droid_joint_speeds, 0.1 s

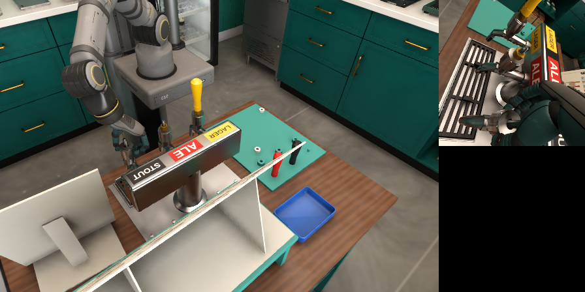R joints 59 38 22 76 6 71 -102, 419 -292 207, -15 -27 -95, 50 81 -31, 31, tips 13 16 105, 21 60 106, 5 61 105. Torso joints 554. Base. Camera 968 -458 747, -54 46 -71, 63 77 2

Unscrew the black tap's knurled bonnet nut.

[-0.07, 0.29, 0.26, -0.38, -0.62, 0.68, -1.60, 0.80, 0.004, -0.024, 0.003, 0.003, 0.019, 0.001, 0.001, 0.020, 0.008, 0.000, 0.000, 0.000, 0.00]
